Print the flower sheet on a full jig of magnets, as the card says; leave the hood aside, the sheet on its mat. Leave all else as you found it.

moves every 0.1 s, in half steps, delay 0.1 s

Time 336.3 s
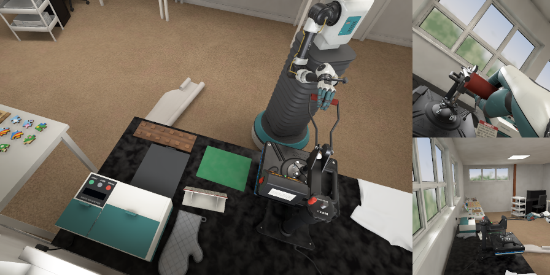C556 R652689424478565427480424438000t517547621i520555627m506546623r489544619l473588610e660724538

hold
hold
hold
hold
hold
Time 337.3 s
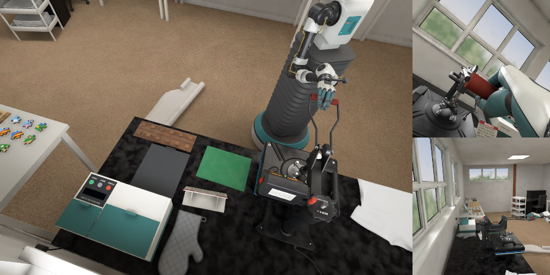C556 R652689424478565427480424438000t517547621i520555627m506546623r489544619l473588610e660724538

hold
hold
hold
hold
hold
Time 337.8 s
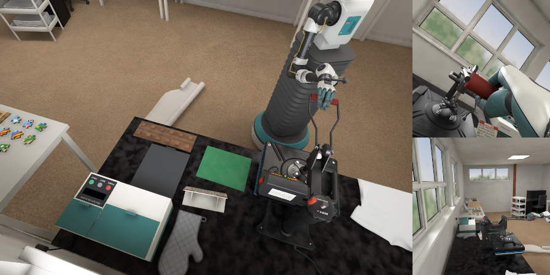C556 R652689424478565427480424438000t517547621i520555627m506546623r489544619l473588610e660724538

hold
hold
hold
hold
hold
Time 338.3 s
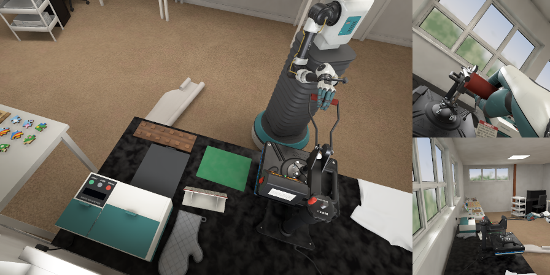C556 R652689424478565427480424438000t517547621i520555627m506546623r489544619l473588610e660724538

hold
hold
hold
hold
hold
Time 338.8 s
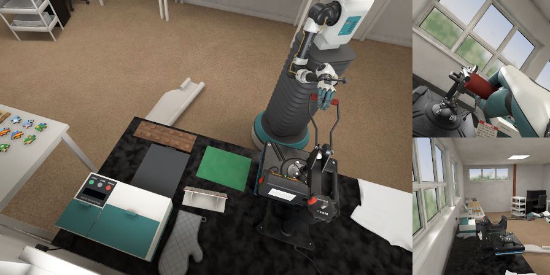C556 R652689424478565427480424438000t517547621i520555627m506546623r489544619l473588610e660724538

hold
hold
hold
hold
hold
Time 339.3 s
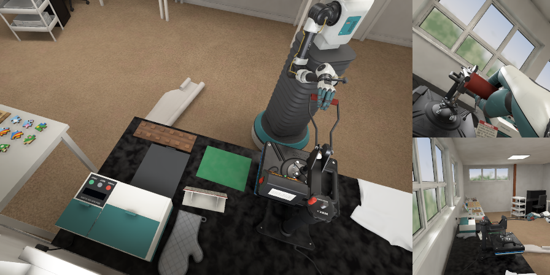C556 R652689424478565427480424438000t517547621i520555627m506546623r489544619l473588610e660724538

hold
hold
hold
hold
hold
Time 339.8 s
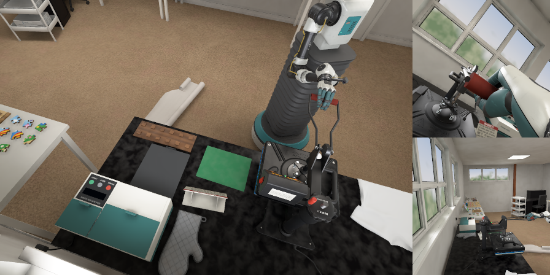C556 R652689424478565427480424438000t517547621i520555627m506546623r489544619l473588610e660724538

hold
hold
hold
hold
hold
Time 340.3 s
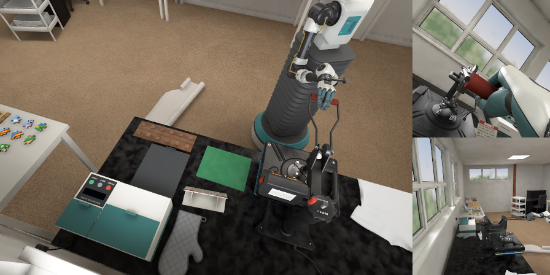C556 R652689424478565427480424438000t517547621i520555627m506546623r489544619l473588610e660724538

hold
hold
hold
hold
hold
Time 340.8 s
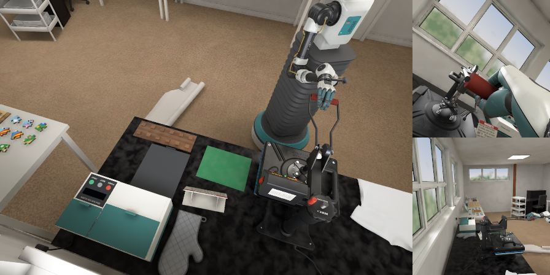C556 R652689424478565427480424438000t517547621i520555627m506546623r489544619l473588610e660724538

hold
hold
hold
hold
hold
